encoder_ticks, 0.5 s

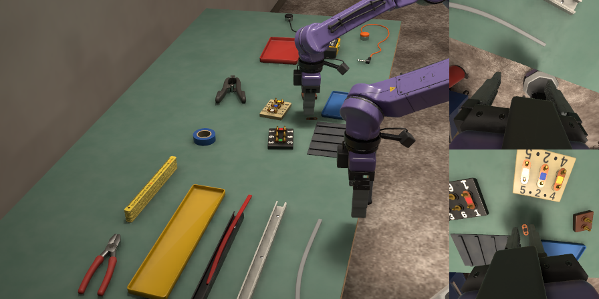R joints 119 4 25 57 -5 -77 38, 646 -158 36, 3 0 -100, 7 -100 0, 22. L joints 149 26 8 89 -9 -75 29, 540 340 111, 0 0 -100, 0 -100 0, 94. Torso joints 670. Camera 644 1345 880, 14 -83 -55, -99 -13 -5
3402,2095,2331,2700,1995,1171,2478,22,3744,2342,2143,3065,1948,1196,2378,94,670

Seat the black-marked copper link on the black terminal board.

3392,2095,2336,2690,2002,1151,2469,22,3745,2342,2143,3065,1948,1196,2379,94,670
